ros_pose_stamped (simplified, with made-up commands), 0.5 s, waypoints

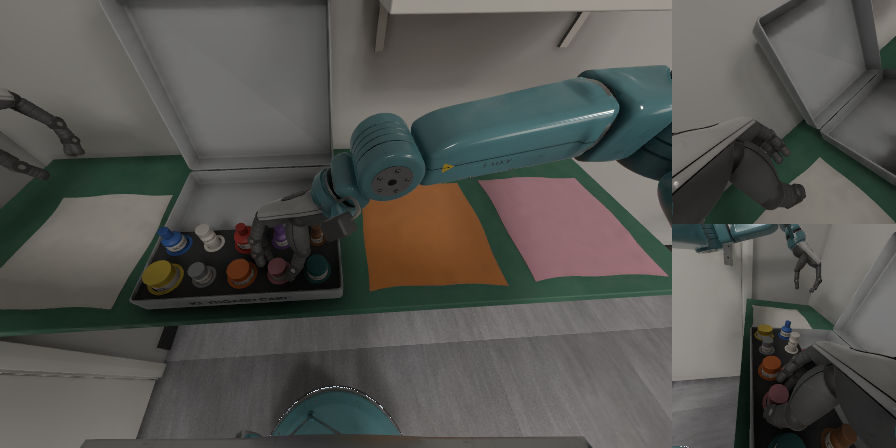R 387 90 60, -42 23 -88, 51 86 -2, 36, tips 15 21 125, 21 73 126, 4 72 125. L 524 437 152, -3 -21 -98, -99 15 0, 43, tips 15 -18 124, 21 -76 126, 4 -76 126. Base. Camera 234 0 375, 59 0 -81, 0 -100 0
right_pose: {position: {x: 0.3866, y: 0.0896, z: 0.0595}, orientation: {x: -0.257, y: -0.934, z: -0.056, w: 0.243}}
right_gripper: {position: 0.0360}
right_thumb: {thumb_x: 0.0151, thumb_y: 0.0213, thumb_z: 0.1247}
right_index: {index_x: 0.0215, index_y: 0.0726, index_z: 0.1258}
right_middle: {middle_x: 0.0037, middle_y: 0.0721, middle_z: 0.1251}
left_pose: {position: {x: 0.5235, y: 0.4370, z: 0.1520}, orientation: {x: 0.648, y: -0.754, z: 0.069, w: 0.081}}
left_gripper: {position: 0.0433}
left_thumb: {thumb_x: 0.0148, thumb_y: -0.0179, thumb_z: 0.1241}
left_index: {index_x: 0.0212, index_y: -0.0763, index_z: 0.1258}
left_middle: {middle_x: 0.0038, middle_y: -0.0760, middle_z: 0.1255}
base: {forward: 0.0000, left: 0.0000, turn_left: 0.000}

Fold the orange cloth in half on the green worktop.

right_pose: {position: {x: 0.3896, y: 0.0806, z: 0.1070}, orientation: {x: -0.270, y: -0.931, z: -0.058, w: 0.238}}
right_gripper: {position: 0.0363}
right_thumb: {thumb_x: 0.0148, thumb_y: 0.0211, thumb_z: 0.1248}
right_index: {index_x: 0.0214, index_y: 0.0727, index_z: 0.1258}
right_middle: {middle_x: 0.0038, middle_y: 0.0717, middle_z: 0.1250}
left_pose: {position: {x: 0.5278, y: 0.3830, z: 0.1526}, orientation: {x: 0.653, y: -0.751, z: 0.065, w: 0.073}}
left_thumb: {thumb_x: 0.0150, thumb_y: -0.0176, thumb_z: 0.1241}
base: {forward: 0.0000, left: -0.0002, turn_left: 0.000}
